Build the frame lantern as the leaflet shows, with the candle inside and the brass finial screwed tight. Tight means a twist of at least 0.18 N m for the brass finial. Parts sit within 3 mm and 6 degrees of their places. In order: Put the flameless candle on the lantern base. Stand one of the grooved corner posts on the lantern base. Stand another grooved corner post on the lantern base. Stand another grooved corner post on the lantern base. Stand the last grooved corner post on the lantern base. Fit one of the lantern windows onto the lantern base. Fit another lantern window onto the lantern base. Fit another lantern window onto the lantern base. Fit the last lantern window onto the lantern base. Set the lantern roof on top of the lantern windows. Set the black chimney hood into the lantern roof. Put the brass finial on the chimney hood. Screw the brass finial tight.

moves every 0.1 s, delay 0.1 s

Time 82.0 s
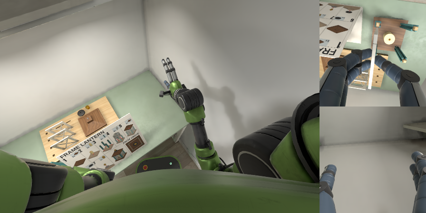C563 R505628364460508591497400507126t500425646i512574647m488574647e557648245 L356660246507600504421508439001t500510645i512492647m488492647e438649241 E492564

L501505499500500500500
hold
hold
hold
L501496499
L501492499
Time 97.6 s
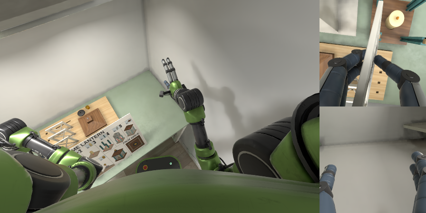C563 R505628364460508591497400507126t500425646i512574647m488574647e557648245 L342681269513598485421502439001t500510645i512492646m488492647e423647250 E492564

L503471496
L511464484
L526470464
L539482446
L548493434
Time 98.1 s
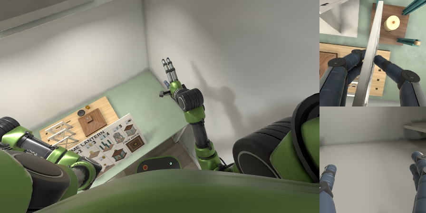C563 R505628364460508591497400507126t500425646i512574647m488574647e557648245 L344671266513598485421501439001t500510645i512492646m488492647e424647249 E492564

L551498429
L551499430
L549501433
L541505445
L531512458
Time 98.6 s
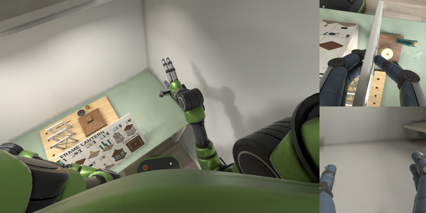C563 R505628364460507591497400507126t500425646i512574647m488574647e556648246 L362670240513598486421502439001t500510645i512492646m488492647e446649240 E492564

L519520474
L510526487
L503524497
L498519503
L495512506
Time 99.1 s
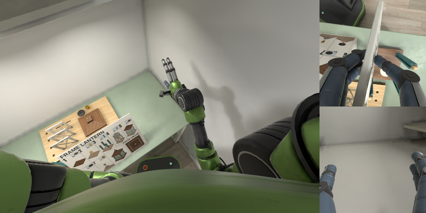C563 R505628364460507591497400507126t500425646i512574647m488574647e556648245 L371677229513598485421502439001t500510645i512492646m488492647e459648239 E492564

L494506508
L493502510
L493500510
hold
L497499504
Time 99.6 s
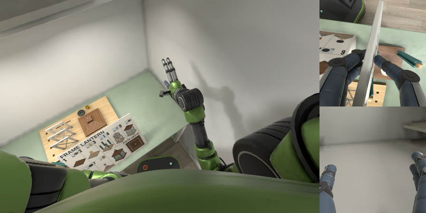C563 R505628364460508591497400507126t500425646i512574647m488574647e556648245 L368680232513598485421501439001t500510645i512492646m488492647e457648238 E492564

hold
hold
hold
hold
hold
